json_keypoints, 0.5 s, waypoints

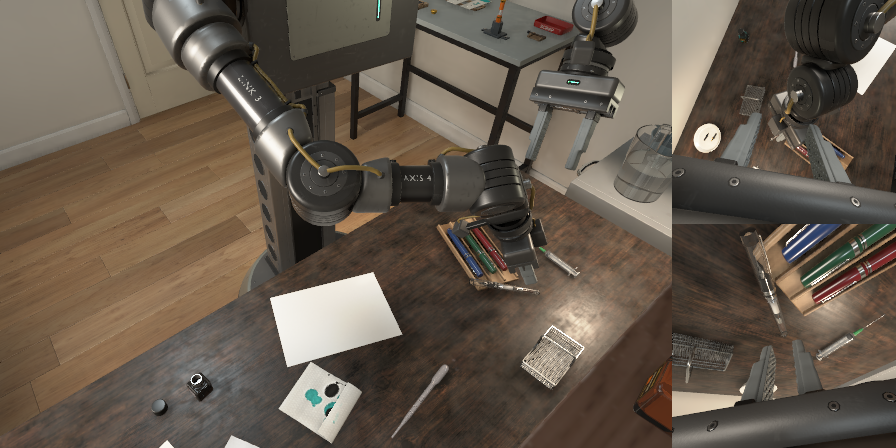R 566 132 63, 29 37 -88, -78 62 0, 21. L 523 133 294, 31 -51 -80, -95 -21 -23, 50. Base. Camera 823 -438 707, -60 37 -71, 52 85 0
{"right": {"points": [531.1, 87.2, 169.1, 582.2, 119.0, 63.3, 550.2, 144.3, 63.4]}, "left": {"points": [485.9, 193.8, 390.4, 489.5, 125.5, 285.7, 556.3, 140.2, 302.0]}, "base": [0.0, 0.0, 0.000]}

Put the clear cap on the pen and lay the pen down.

{"right": {"points": [533.2, 91.5, 141.3, 584.4, 123.4, 35.6, 552.4, 148.6, 35.5]}, "left": {"points": [485.9, 193.8, 390.3, 489.5, 125.4, 285.7, 556.3, 140.2, 302.0]}}
